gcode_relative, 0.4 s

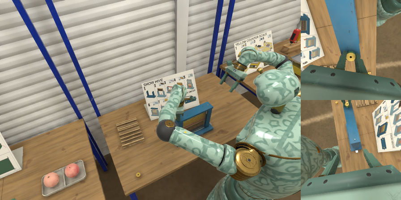R 381 -196 366, 17 50 -85, 95 -33 0, 74. L 510 99 243, 1 0 -100, -73 68 -1, 25. Base. Camera 34 685 1139, 56 -45 -70, -70 -71 -9

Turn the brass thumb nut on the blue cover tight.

T2 G91 G1 X0.2 Y-0.2 Z-0.5 A0.0 B0.0 C0.0 S44.1
